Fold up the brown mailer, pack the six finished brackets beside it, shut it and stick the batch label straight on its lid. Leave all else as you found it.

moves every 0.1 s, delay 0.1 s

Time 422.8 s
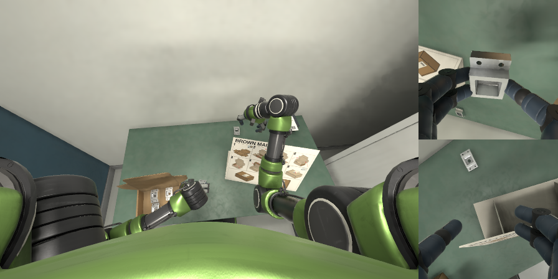C562 R551654353509598517593497463062t500460645i512539646m488539647e557652269 L488696287533590527406529517033t500525644i512475646m488475647e409646230 E500562

R513549535493482493500 L442512480502489507500
R510551534494481496500 L441516488503488509500
R506551535496481499500 L441518495504487512500
R502550536498482501500 L441518499505486514500
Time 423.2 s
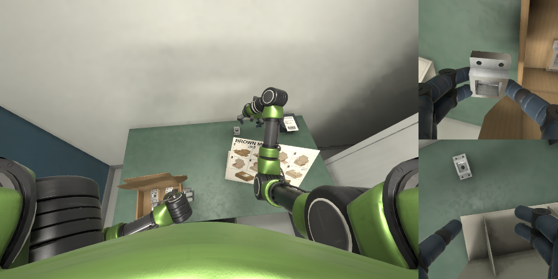C562 R557672367515598510598486485062t500460645i512539646m488539647e559648281 L466700280521592533402520504033t500525644i512475646m488475647e393635224 E500562

R498549537500485504500 L443516501506485516500
R494548538501489506500 L448513501506486516500
R491548537503493508500 L464508500504490512500
R489549535504497508500 L482504500
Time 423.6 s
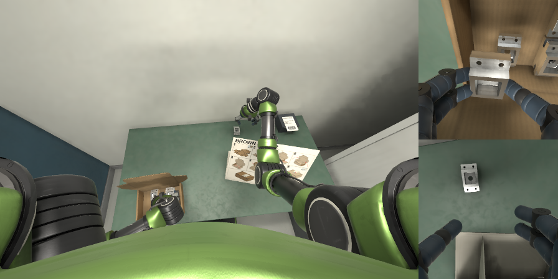C562 R556689381509599510600491502062t500460645i512539646m488539647e560643291 L446705280498591541401503489033t500525644i512475646m488475647e393633217 E500562

R488552528503502508500
R489552520502505506500
R492539510502505504500
hold
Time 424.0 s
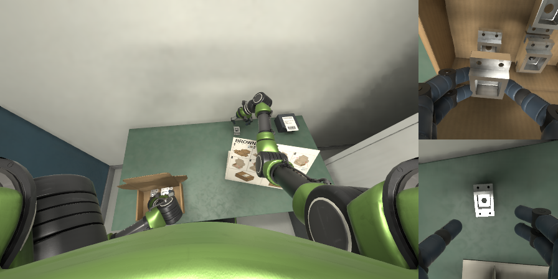C562 R552707390501599512600499500062t500460645i512539646m488539647e560639298 L443706281494591542401500486033t500525644i512475646m488475647e393633216 E500562

R499506500
L500499498t500471488i500525490
hold
hold
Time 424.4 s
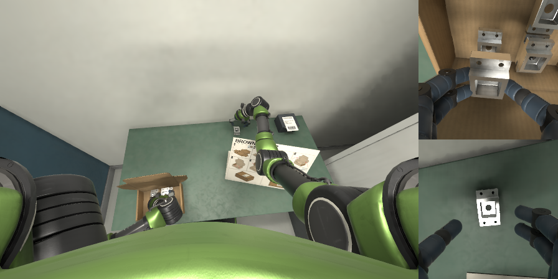C562 R551710391501599514600500498062t500460645i512539646m488539647e560639298 L443706281494591542401500486033t500525644i512475646m488475647e393633216 E500562

hold
hold
L502500499
hold
hold
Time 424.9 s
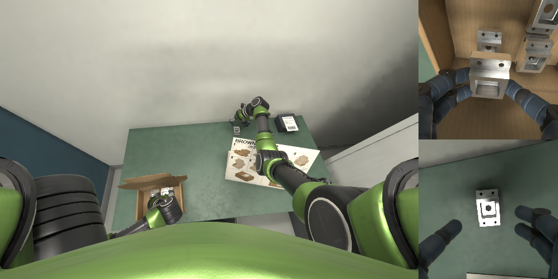C562 R551710391501599514600500498062t500460645i512539646m488539647e560639298 L443706281494591542401500486033t500525644i512475646m488475647e393633216 E500562

hold
R500512499t500501500i500499500m500499500 L500512502
R500525499t500505500i500496500m500496500 L499525505
R500534499t500503500i500497500m500497500 L499532508
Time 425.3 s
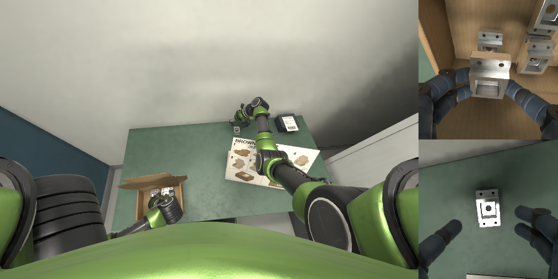C562 R551712391501599514600500498061t500460645i512538646m488538647e560639298 L443708281494591542401500486033t500525644i512475646m488475647e394633216 E500562

R500534500500499500500t500508499i500494499m500494499 L499530508
R500530500t500502500i500497500m500498500 L500525507
R500525499t500506499i500495499m500495499 L499520504
R500520499t500500501i500500501m500500501 L499515502
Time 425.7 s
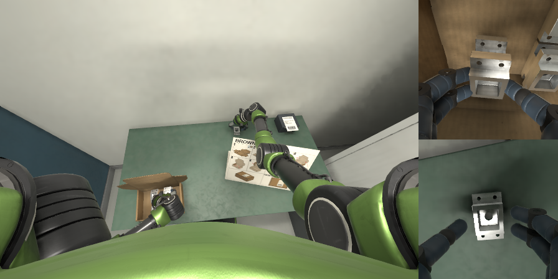C562 R551724391500599514600500499051t500466645i512533646m488534646e561635303 L443719284494591542401500486033t500525644i512475646m488475647e400636213 E500562

R500515498i500500501m500500501 L500511500
R500508499t500498501 L500506499
Rt500499500
Rm500499500
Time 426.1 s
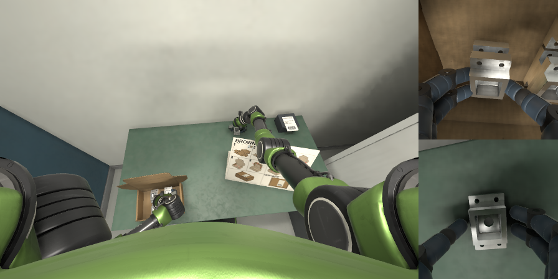C562 R551729391501599514600500499050t500466646i512533647m488534647e561632308 L443722285494591542401500486033t500526644i512475646m488475646e403637213 E500562

Rt500505500i500495500m500495500 L500501499t500478492i500519494m500520493
Rm500494500 Lt500492498i500507498m500507498
Rt500505500i500494500m500494500 Lt500501500i500499500m500499500
Rt500505500i500494500m500494500 Lt500502500i500498500m500498500
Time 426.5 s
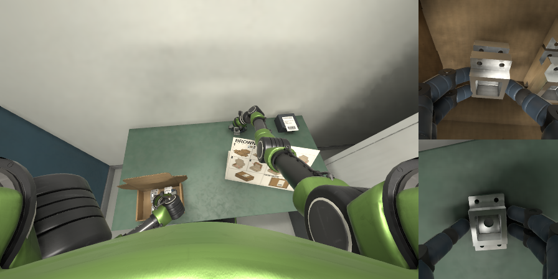C562 R551729391501599514600500499043t500470646i512530647m488529647e561631308 L443722285494591542401500486035t500527645i512475646m488475646e403637213 E500562

Rt500505500i500494500m500494500 Lt500503500i500497500m500497500
Rt500502500i500498500m500497500 Lt500503500i500496500m500496500
Rt500512496i500491497m500490497 Lt500506500i500494500m500493500
Rt500524491i500482494m500481494 Lm500495500
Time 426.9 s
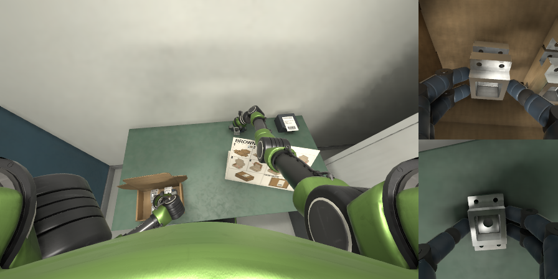C562 R551729391501599514600500499037t500472646i512526647m488526648e561631308 L443723285494591542401500486042t500530645i512471646m488471647e403637213 E500562

Rt500532485i500475490m500474490 Lt500503501
hold
Ri500474491m500473490
Rt500529487
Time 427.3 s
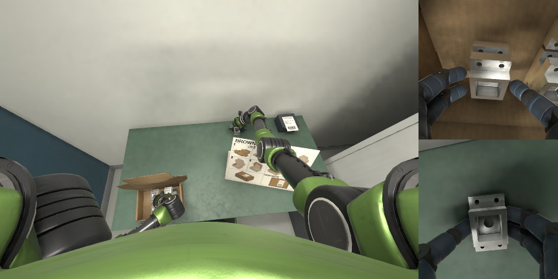C562 R551729391501599514600500499034t500475644i512526647m488526647e561631308 L443722285494591542401500486050t500534646i512467646m488467647e403637213 E500562

Ri500474490
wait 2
R501492499 L501492498
R501484499 L501484497t500501500m500499500
R501472499 L501477496
R499463497 L501475495t500502500i500498500m500498500
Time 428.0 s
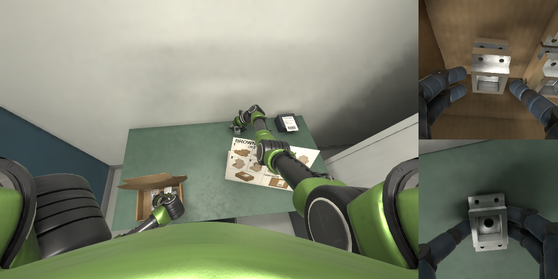C562 R551726391500599514600500499034t500475644i512526647m488526647e561633306 L443719284494591542401500486051t500534646i512467646m488467647e402637213 E500562

R493453492500502500500 L501472494
R486448485500503500500 L500470492m500498500
R480445480501505499500 L495474492t500501500
R477445476501506499500 L490479492t500501500i500499500
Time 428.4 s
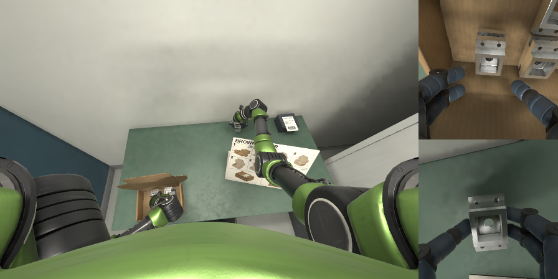C562 R548710389501599514600500497034t500475644i512526647m488526647e559640297 L443710282494591542401500486054t500536645i512465646m488465646e397634213 E500562

R475446474502508500500 L485484492m500499500
R474446474502510501500 L485485493t500501500
R474447474503512502500 L489490495
R474448474505513503500
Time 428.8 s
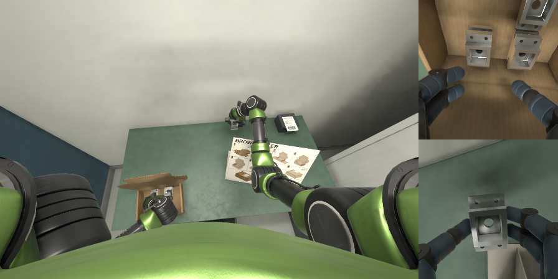C562 R540692381503599517599500487034t500475644i512526647m488526647e556647285 L438704280494591542401500486055t500537645i512465646m488464646e395630208 E500562

R474449473506515505500
R474450471508516506500
R474450469509516507500
R474451467510516508500
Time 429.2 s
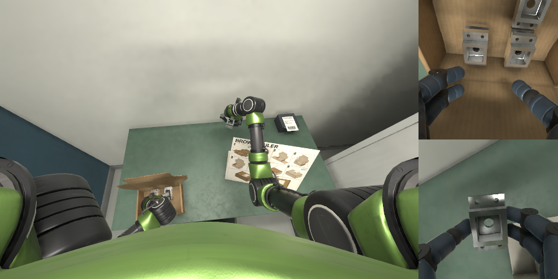C562 R531674372501597524595506470034t500475644i512526647m488526647e553651274 L437703280494591542401500486055t500537645i512465646m488464646e395629206 E500562

R473453464511515508500
R474458464511514508500
R482471473509509505500
hold
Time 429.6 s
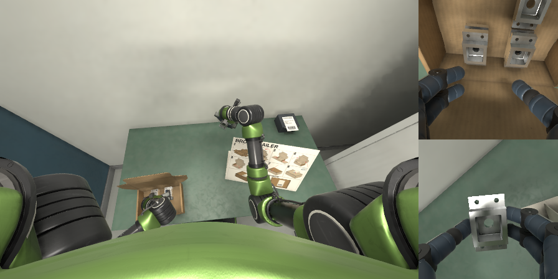C562 R521658360498593538587520454034t500475644i512526647m488526647e553654259 L437703280494591542401500486055t500537645i512465646m488464646e395629206 E500562

hold
R501499500500500501500
R501500500
hold
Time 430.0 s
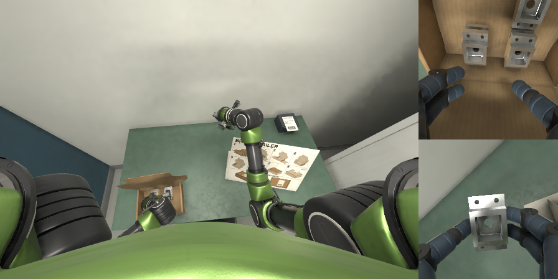C562 R520657359498592539586522454034t500475644i512526647m488526647e553654257 L437703280494591542401500486055t500537645i512465646m488464646e395629206 E500562

hold
hold
hold
hold
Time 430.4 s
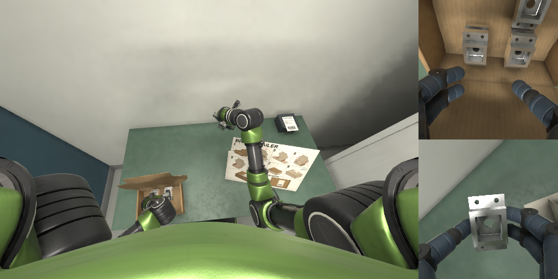C562 R520657359497592539586522454034t500475644i512526647m488526647e553654258 L437703280494591542401500486055t500537645i512465646m488464646e395629206 E500562

hold
B498501501
B493504502
R501499498 B484509504
B475514506
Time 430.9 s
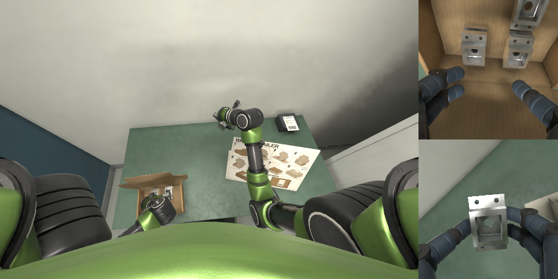C562 R520657359497592539586522454034t500475644i512526647m488526647e553654257 L437703280494591542401500486055t500537645i512465646m488464646e395629206 E500562

Rt500528488i500473490m500472489 B467518508
B460522510
B453526512
B448529513
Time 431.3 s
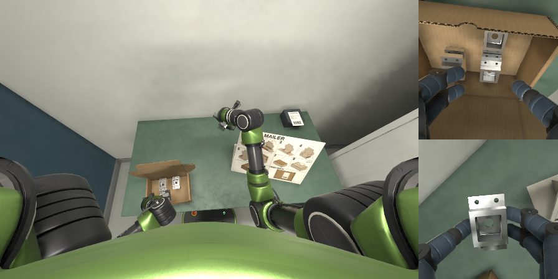C562 R520657358497592539586522454034t500475644i512526647m488526647e554654258 L437703280494591542401500486055t500537645i512465646m488464646e395628209 E500562

B444531514
B441532515
B439533515
B438534515
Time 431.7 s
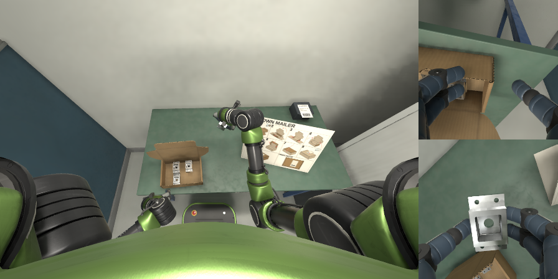C562 R520657359497592539586522454034t500475644i512526647m488526647e555654260 L437703280494591542401500486055t500537645i512465646m488464646e397628210 E500562

L501499499 B438534515
B440533515
B443531515
B447528514
